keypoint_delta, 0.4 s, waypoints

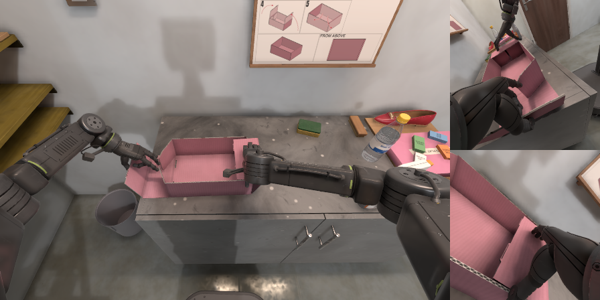R 74 583 395, 0 99 10, 4 -10 99, 81, tips 13 -31 89, 17 110 90, 3 109 91, -11 111 87, -26 105 70. L -294 599 391, 3 98 -20, -99 0 -13, 34, tips 9 -18 102, 19 -101 99, 5 -28 79, -11 -102 98, -29 -97 79. Base. Head 2 51. Camera 1468, 0 78 63, 100 0 0

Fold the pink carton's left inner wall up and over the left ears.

R501516501500499498501500499t504511508i500500500m501483508r500500500l500500500 L500501502514500500487500497t515493503i500499499m500500500r500500500l499498498 B500500500 E500500
